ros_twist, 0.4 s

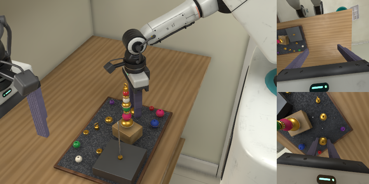R 469 -317 23, 0 0 -100, 67 -74 0, 37. L 497 148 267, 0 0 -100, 0 100 0, 128. Base. Camera 147 403 692, 32 -73 -60, -92 -39 -1

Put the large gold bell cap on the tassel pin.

right_twist: {linear: {x: -0.001, y: 0.008, z: 0.077}, angular: {x: 0.00, y: 0.00, z: 0.00}}
right_gripper: {position: 0.033}
left_twist: {linear: {x: 0.000, y: 0.000, z: 0.000}, angular: {x: 0.00, y: 0.00, z: 0.00}}
left_gripper: {position: 0.128}
cmd_vel: {linear: {x: 0.000, y: 0.000}, angular: {z: 0.000}}
